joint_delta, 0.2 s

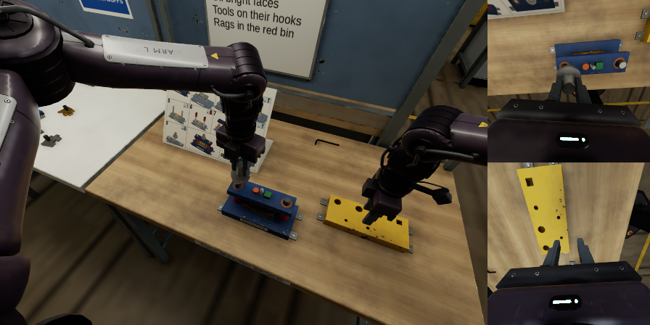R joints 112 45 -128 102 -65 10 67, 484 -249 132, 0 0 -100, -98 22 0, 33. L joints 111 21 -116 89 -72 19 135, 521 95 196, 0 1 -100, -38 -93 -1, 24. Torso joints 799. Base. Camera 134 13 668, 65 12 -75, 18 -98 0

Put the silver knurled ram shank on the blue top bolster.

L494442521487500506547476 B500500500
